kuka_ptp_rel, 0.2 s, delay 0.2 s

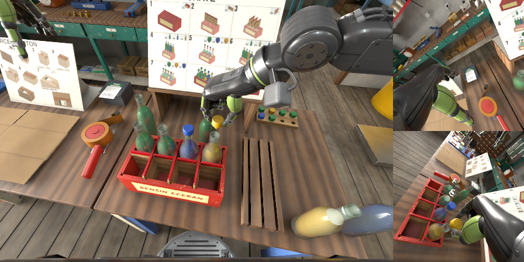R joints 117 46 -100 124 104 -51 12, 370 -49 301, 1 0 -100, 39 92 1, 13, tips 15 27 124, 15 65 125, 7 45 63, -10 43 56, -22 41 51. L joints 106 63 -70 87 81 -91 23, 522 388 416, 0 0 -100, -100 -1 0, 96, tips 15 12 123, 21 -106 124, 4 -106 125, -13 -107 122, -28 -104 102. Torso joints 458. Base. Head 0 52. Camera 99 1 600, 62 0 -79, 0 -100 0

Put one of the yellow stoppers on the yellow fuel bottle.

R: PTP_REL {A1 -1.11, A2 0.05, A3 -0.83, A4 0.58, A5 -2.06, A6 0.99, A7 0.72}
R: GRIP(0.0)
L: PTP_REL {A1 0.01, A2 0.04, A3 0.01, A4 0.06, A5 0.01, A6 -0.02, A7 0.02}
